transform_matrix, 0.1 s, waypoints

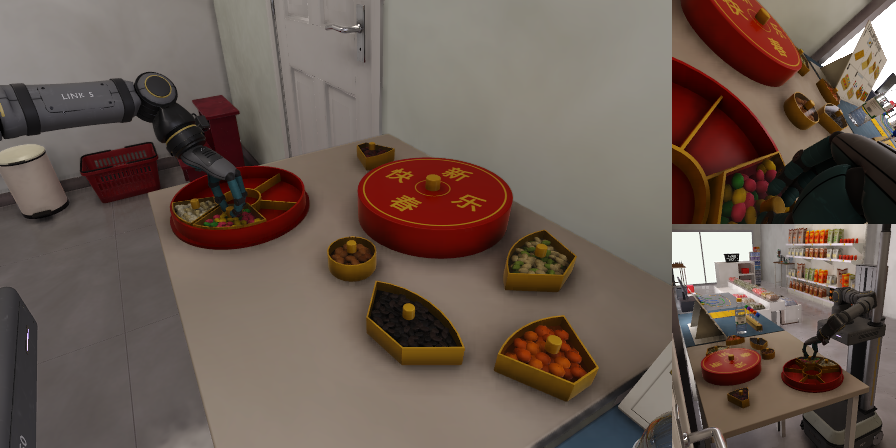R 483 261 896, 0 -6 -100, 46 -89 6, 15, tips 13 26 104, 18 53 105, 3 54 105. Base. Camera 331 -374 1254, 42 73 -54, 85 -52 -5
matrix: 0.888 0.459 0.004 0.483 0.458 -0.887 -0.062 0.261 -0.025 0.057 -0.998 0.896; gripper: 0.015; thumb: 0.013 0.026 0.104; index: 0.018 0.053 0.105; middle: 0.003 0.054 0.105
base: 0.000 0.000 0.000

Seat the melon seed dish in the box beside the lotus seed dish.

matrix: 0.889 0.459 0.006 0.483 0.458 -0.887 -0.061 0.261 -0.022 0.057 -0.998 0.902; gripper: 0.017; thumb: 0.013 0.025 0.104; index: 0.018 0.054 0.105; middle: 0.003 0.055 0.105
